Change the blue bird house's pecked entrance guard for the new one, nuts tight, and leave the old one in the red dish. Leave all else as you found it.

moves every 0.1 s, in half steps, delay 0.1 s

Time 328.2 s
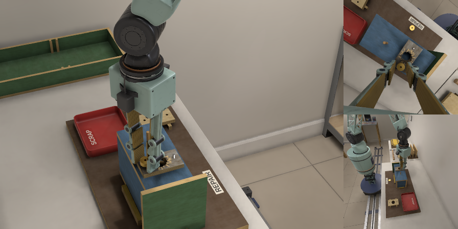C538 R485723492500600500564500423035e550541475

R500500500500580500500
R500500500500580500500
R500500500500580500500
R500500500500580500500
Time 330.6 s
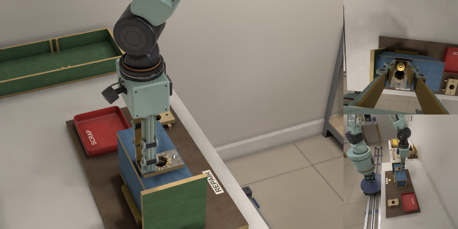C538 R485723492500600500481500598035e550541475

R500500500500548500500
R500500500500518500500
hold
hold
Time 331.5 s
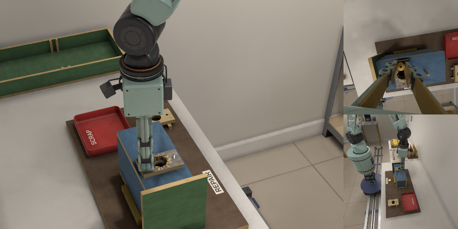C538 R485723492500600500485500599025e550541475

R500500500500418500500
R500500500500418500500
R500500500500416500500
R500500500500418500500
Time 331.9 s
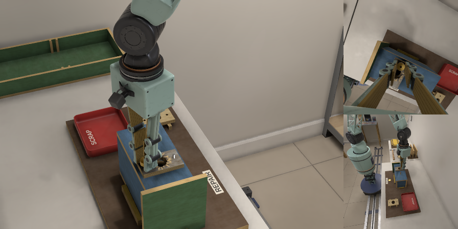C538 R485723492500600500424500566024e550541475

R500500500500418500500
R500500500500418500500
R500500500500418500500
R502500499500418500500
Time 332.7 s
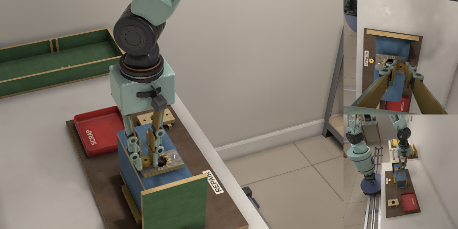C538 R485722492500600500414500449024e550541475

R502500499500418500500
R502500499500418500500
R502500499500418500500
R502500499500418500500
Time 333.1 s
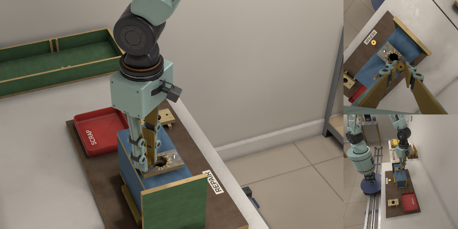C538 R485722492500600500460500408024e550541475

R502500499500418500500
R502500499500418500500
R502500499500418500500
R502500499500418500500
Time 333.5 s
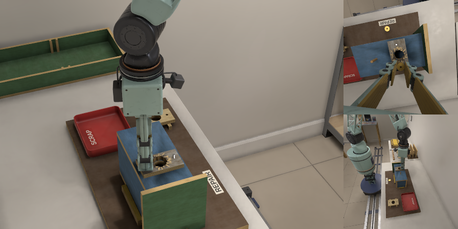C538 R485722492500600500521500402024e550541475

R502500499500418500500
R502500499500418500500
R502500499500418500500
R502500499500418500500
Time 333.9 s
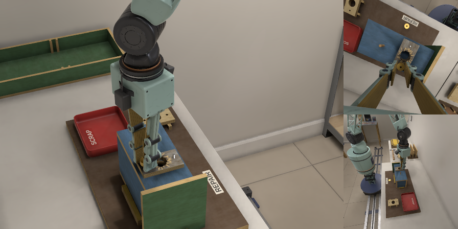C538 R485722492500600500574500433024e550541475

R502500499500418500500
R500500500500418500500
R500500500500418500500
R500500500500418500500
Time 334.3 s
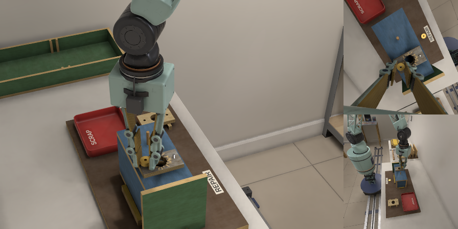C538 R485722492500600500599500489024e550541475

R500500500500418500500
R500500500500418500500
R500500500500428500511
R500500500500460500500
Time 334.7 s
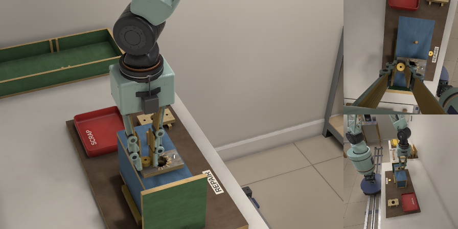C538 R485722492500600500589500546026e550541475

R500500500500488500500
hold
R500500500500510500500
R500500500500542500500
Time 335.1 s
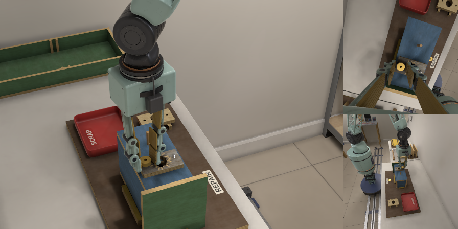C538 R485722492500600500587500549035e550541475

R500500500500570500500
R500500500500582500500
R500500500500582500500
R500500500500582500500
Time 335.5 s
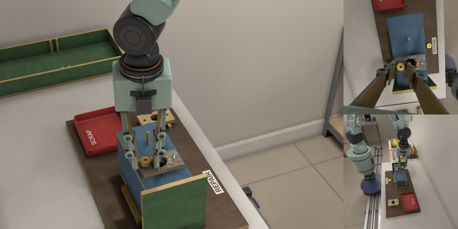C538 R485722492500600500600500494035e550541475

R500500500500582500500
R500500500500582500500
R500500500500582500500
R500500500500582500500
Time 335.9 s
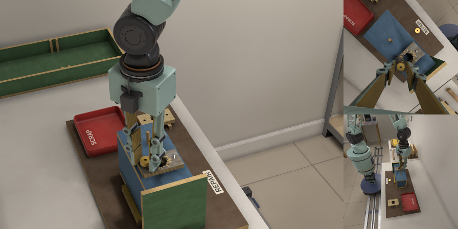C538 R485722492500600500582500443035e550541475

R500500500500582500500
R500500500500582500500
R500500500500582500500
R500500500500582500500
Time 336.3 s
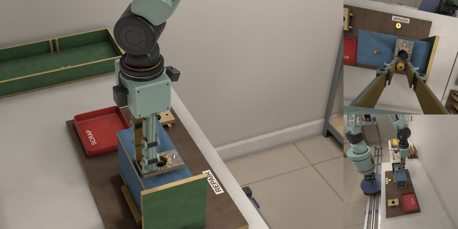C538 R485722492500600500526500403035e550541475

R500500500500582500500
R500500500500582500500
R500500500500582500500
R500500500500582500500
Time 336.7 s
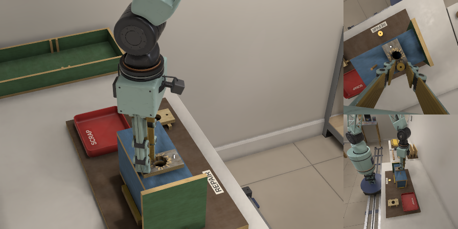C538 R485722492500600500464500407035e550541475

R500500500500582500500
R500500500500582500500
R500502500500582500500
R500502500500582500500
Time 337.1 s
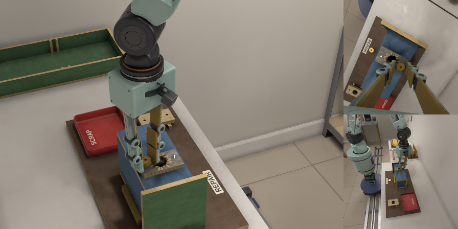C538 R485722492500600500416500445035e550541475

R500500500498582501500
R500498500498582501500
R500500500500582500500
R500500500500580500500
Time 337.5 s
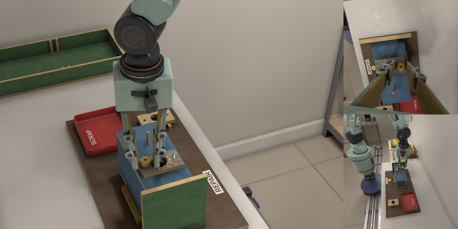C538 R485722492500600500400500504035e550541475

R500500500500582500500
R502500499500582500500
R499500498500582500500
R500500500500582500500
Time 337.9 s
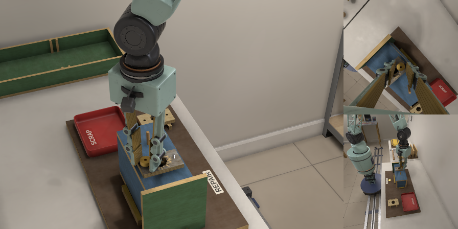C538 R485723492500600500417500555035e550541475

R500500500500582500500
R500500500500582500500
R500500500500582500500
R500500500500580500500
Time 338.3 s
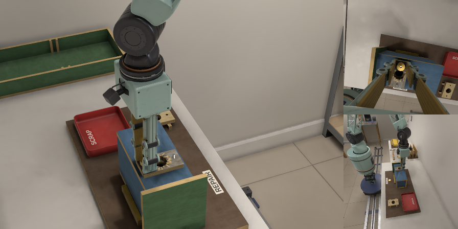C538 R485722492500600500472500596035e550541475

R500500500500566500500
R500500500500534500500
hold
hold
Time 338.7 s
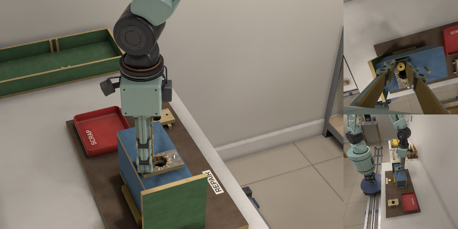C538 R485722492500600500503500600035e550541475

hold
R500500500500500500474
R500500500500494500500
R500500500500466500500
R500500500500436500500
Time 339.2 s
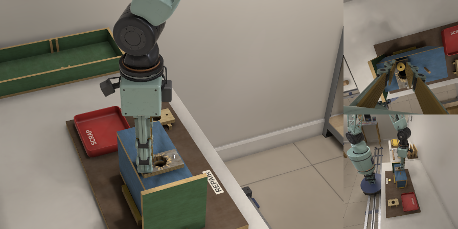C538 R485723492500600500498500600025e550541475

R500500500500422500500
R500500500500418500500
R500500500500418500500
R500500500500420500500
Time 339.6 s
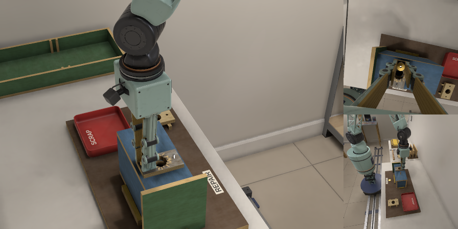C538 R485722492500600500443500582024e550541475

R500500500500420500500
R500500500500420500500
R500500500500420500500
R500500500500420500500
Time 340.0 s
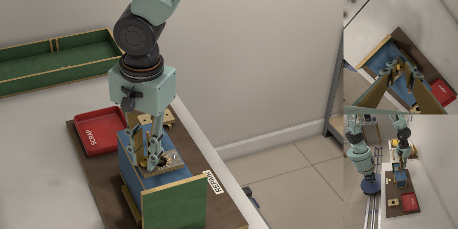C538 R485722492500600500406500535024e550541475

R500500500500420500500
R500500500500418500500
R500500500500418500500
R502500499500420500500
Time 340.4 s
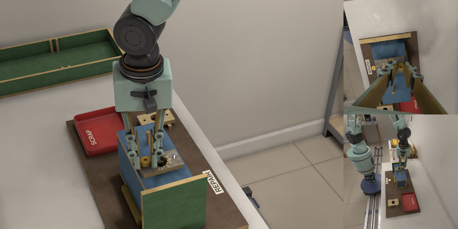C538 R485722492500600500403500474024e550541475

R502500499500420500500
R502500499500420500500
R500500500500420500500
R500500500500420500500
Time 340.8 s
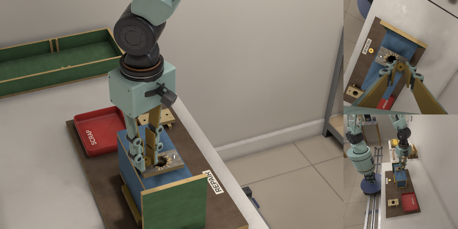C538 R485722492500600500436500423024e550541475

R502500499500420500500
R502500499500420500500
R502500499500420500500
R502500499500420500500
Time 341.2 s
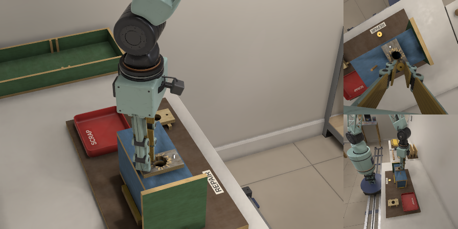C538 R485722492500600500491500400024e550541475

R500500500500418500500
R500500500500420500500
R500500500500420500500
R500500500500420500500
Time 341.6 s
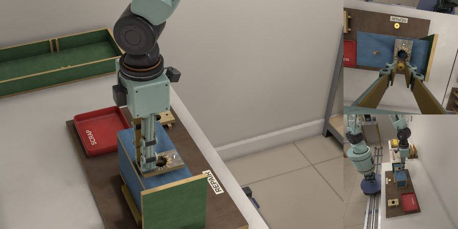C538 R485722492500600500550500413024e550541475

R500500500500420500500
R500500500500420500500
R500500500500420500500
R500500500500418500500
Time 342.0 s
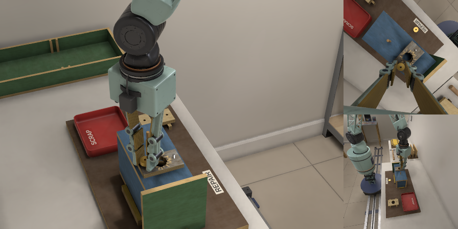C538 R485722492500600500591500457024e550541475

R500500500500418500500
R500500500500420500500
R500500500500420500500
R500500500500430500511
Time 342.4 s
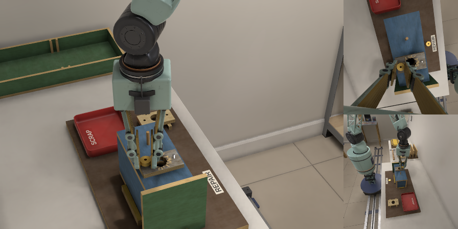C538 R485722492500600500598500518024e550541475

R500500500500460500500
hold
hold
hold
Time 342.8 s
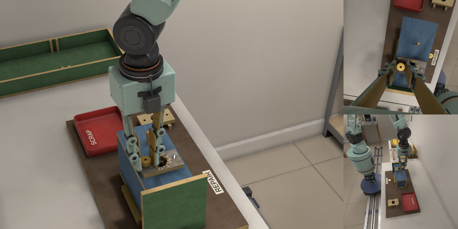C538 R485722492500600500591500542035e550541475

hold
R500500500500510500500
R500500500500540500500
R500500500500568500500
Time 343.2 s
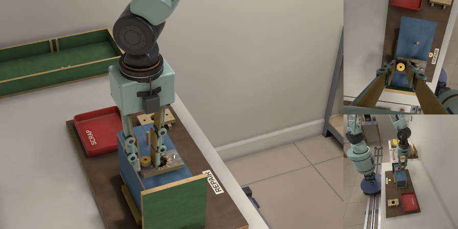C538 R485722492500600500596500530035e550541475

R501500502500580500500
R500500500500580500500
R500500500500580500500
R500500500500580500500
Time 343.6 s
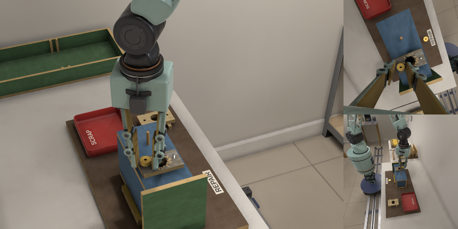C538 R485722492500600500595500470035e550541475

R500500500500582500500
R500500500500582500500
R500500500500580500500
R500500500500580500500
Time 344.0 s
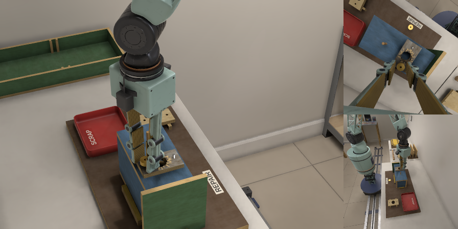C538 R485722492500600500560500420035e550541475

R500500500500580500500
R500500500500580500500
R500500500500580500500
R500500500500580500500
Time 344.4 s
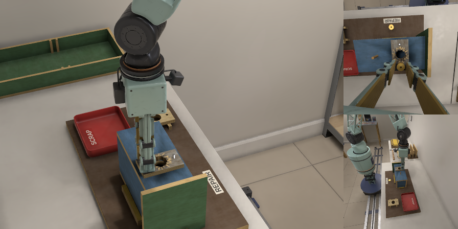C538 R485722492499600500504500400035e550541475

R500500500499580498500
R500500500499580498500
R500500500500580500500
R502500499500580500500
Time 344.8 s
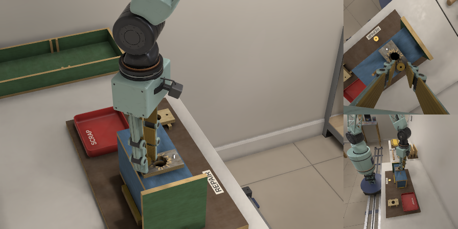C538 R485722492500600500446500416035e550541475

R500500500500580500500
R498500501500580500500
R500500500500580500500
R500500500500580500500
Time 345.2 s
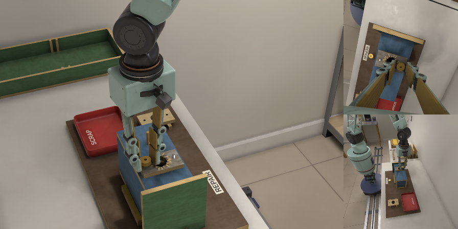C538 R485722492500600500407500462035e550541475

R500500500500580500500
R500500500500580500500
R500500500500580500500
R500500500500582500500
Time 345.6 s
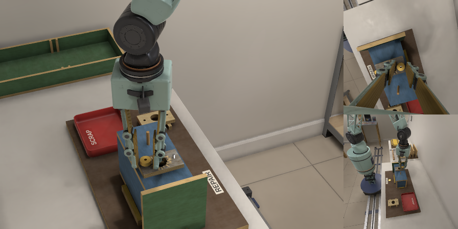C538 R485722492500600500402500522035e550541475

R500500500500580500500
R500500500500580500500
R500500500500580500500
R500500500500580500500
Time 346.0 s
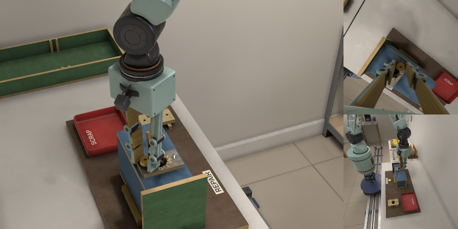C538 R485722492500600500433500574035e550541475

R500500500500580500500
R500500500500580500500
R500500500500580500500
R500500500500566500500
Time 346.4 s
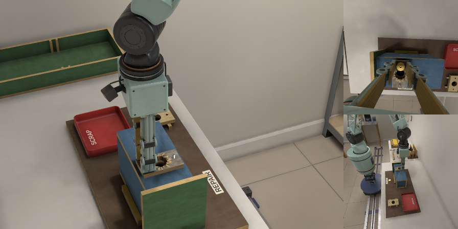C538 R485722492500600500488500599035e550541475

R500500500500534500500
hold
hold
hold
R500500500500500500474
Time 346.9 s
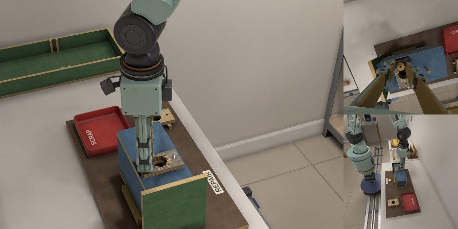C538 R485722492500600500503500600035e550541475

R502500499500494500500
R502500499500466500500
R500500500500436500500
R499500498500422500500
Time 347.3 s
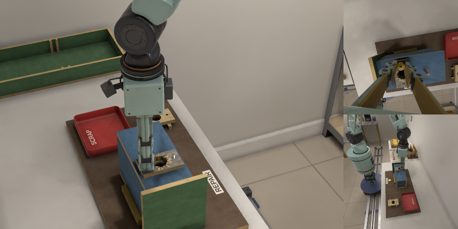C538 R485722492500600500478500598024e550541475

R499500498500420500500
R499500498500420500500
R499500498500420500500
R499500498500420500500
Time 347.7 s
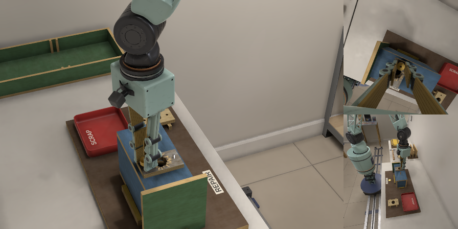C538 R485722492500600500426500568024e550541475

R499500498500422500500
R499500498500422500500
R501500497500420500500
R501500497500420500500
